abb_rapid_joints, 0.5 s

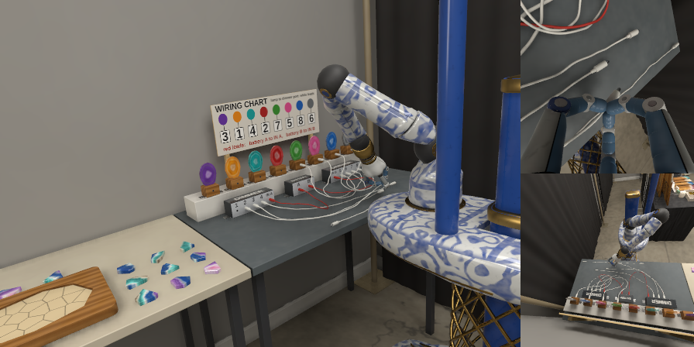R joints -46 50 -62 136 39 14 107, 381 -183 876, 3 -56 -83, -84 -46 28, 1, tips 0 -9 133, 5 4 130, -8 7 133. Torso joints 543. Base. Camera -491 943 1347, 81 -52 -26, -56 -82 -11
MoveAbsJ [-46.4,49.9,-62.3,135.9,38.9,13.6,106.6], vmax, fine, tool0;
g_MoveTo 1.0;
Set_thumb [0.0,-8.6,132.6];
Set_index [5.4,3.5,129.9];
Set_middle [-7.8,7.1,132.9];
Set_torso [542.9];
Set_base [0.0,0.0,0.0];

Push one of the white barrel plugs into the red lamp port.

MoveAbsJ [-62.3,42.1,-71.5,132.9,29.8,13.4,98.4], vmax, fine, tool0;
g_MoveTo 0.0;
Set_thumb [0.0,4.4,122.8];
Set_index [-6.8,-3.5,119.1];
Set_middle [8.3,-5.0,118.2];
Set_base [0.2,0.0,0.0];
